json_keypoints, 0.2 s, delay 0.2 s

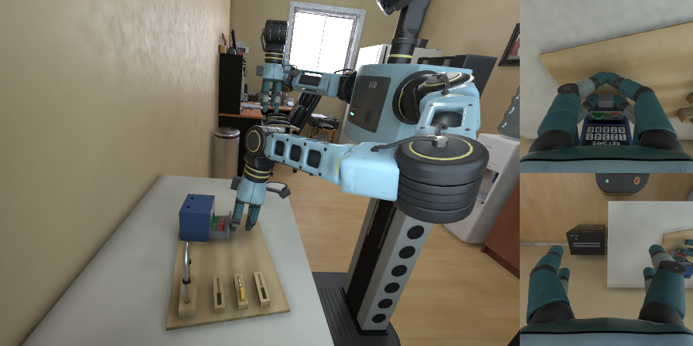R 390 -129 287, 0 0 -100, 0 100 0, 112, tips 19 -66 131, 19 66 131, -19 66 131, -19 -66 131. L 464 214 37, 17 -2 -98, 4 100 -1, 0, tips 19 5 130, 19 -5 131, -19 -17 130, -19 16 131. Base. Camera 478 715 394, -9 -92 -39, -99 5 9
{"right": {"points": [390.3, -128.9, 406.5, 390.3, -194.9, 286.6, 390.1, -63.2, 286.4], "thumb": [18.6, -65.9, 131.1], "index": [18.6, 65.7, 131.2], "middle": [-18.6, 65.7, 131.2], "ring": [-18.6, -65.7, 131.2]}, "left": {"points": [443.3, 216.5, 155.5, 464.5, 224.5, 37.3, 463.7, 204.5, 37.5], "thumb": [18.6, 4.6, 130.2], "index": [18.6, -4.9, 131.1], "middle": [-18.6, -17.3, 130.5], "ring": [-18.6, 16.4, 130.7]}, "base": [0.0, 0.0, 0.000]}

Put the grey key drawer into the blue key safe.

{"right": {"points": [390.3, -129.0, 406.6, 390.2, -194.9, 286.6, 390.1, -63.2, 286.6]}, "left": {"points": [473.1, 215.5, 152.7, 494.9, 223.5, 34.5, 494.1, 203.5, 34.7], "thumb": [18.6, -15.1, 118.3], "index": [18.6, 26.0, 109.3], "middle": [-18.6, 13.7, 114.1], "ring": [-18.6, -14.3, 113.3]}, "base": [-0.2, 0.1, 0.000]}
